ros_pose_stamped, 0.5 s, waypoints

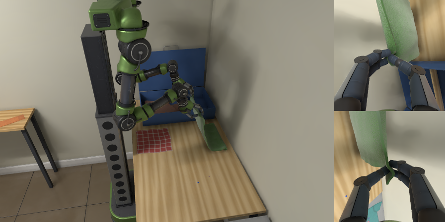R 443 -126 1100, 79 8 -61, 61 6 79, 0, tips 0 -5 142, 12 6 145, -12 7 144. L 443 105 1100, 68 -43 -60, -50 32 -80, 0, tips 0 6 142, 12 -5 144, -12 -8 145. Base. Camera 64 -1236 1963, 12 80 -59, 99 -16 -1
right_pose: {position: {x: 0.4427, y: -0.1260, z: 1.0999}, orientation: {x: 0.601, y: 0.666, z: 0.329, w: 0.295}}
right_gripper: {position: 0.0000}
right_thumb: {thumb_x: 0.0000, thumb_y: -0.0054, thumb_z: 0.1424}
right_index: {index_x: 0.0115, index_y: 0.0064, index_z: 0.1447}
right_middle: {middle_x: -0.0115, middle_y: 0.0071, middle_z: 0.1444}
left_pose: {position: {x: 0.4426, y: 0.1046, z: 1.0996}, orientation: {x: -0.430, y: 0.783, z: -0.394, w: 0.218}}
left_gripper: {position: 0.0000}
left_thumb: {thumb_x: 0.0000, thumb_y: 0.0056, thumb_z: 0.1422}
left_index: {index_x: 0.0115, index_y: -0.0054, index_z: 0.1443}
left_middle: {middle_x: -0.0115, middle_y: -0.0084, middle_z: 0.1449}
base: {forward: 0.0000, left: 0.0000, turn_left: 0.000}

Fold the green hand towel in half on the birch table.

right_pose: {position: {x: 0.4063, y: -0.1262, z: 1.0536}, orientation: {x: 0.615, y: 0.682, z: 0.294, w: 0.265}}
right_thumb: {thumb_x: 0.0000, thumb_y: 0.0125, thumb_z: 0.1322}
right_index: {index_x: 0.0115, index_y: -0.0080, index_z: 0.1378}
right_middle: {middle_x: -0.0115, middle_y: -0.0075, middle_z: 0.1373}
left_pose: {position: {x: 0.4063, y: 0.1052, z: 1.0540}, orientation: {x: -0.442, y: 0.801, z: -0.355, w: 0.193}}
left_thumb: {thumb_x: 0.0000, thumb_y: -0.0125, thumb_z: 0.1319}
left_index: {index_x: 0.0115, index_y: 0.0078, index_z: 0.1373}
left_middle: {middle_x: -0.0115, middle_y: 0.0078, middle_z: 0.1368}
base: {forward: 0.0001, left: -0.0002, turn_left: 0.000}
